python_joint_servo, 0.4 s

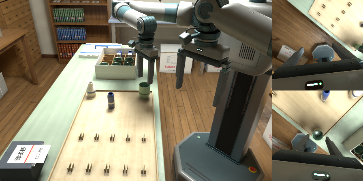R joints 92 63 -91 138 -89 90 86, 420 -292 117, 0 0 -100, -20 -98 0, 74. L joints 95 23 -73 104 -81 107 -97, 550 67 257, 0 0 -100, 0 -100 0, 128. Torso joints 655. Base. Camera 1094 366 632, -58 -62 -53, -73 68 0
right.servo_j([1.614, 1.099, -1.597, 2.402, -1.556, 1.566, 1.499])
right.gripper.move(0.074)
left.servo_j([1.656, 0.409, -1.276, 1.819, -1.411, 1.869, -1.696])
left.gripper.move(0.128)
torso.move(0.655)
base.move(0.000, 0.000, 0.000)

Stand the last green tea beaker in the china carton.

right.servo_j([1.575, 1.097, -1.614, 2.397, -1.605, 1.544, 1.497])
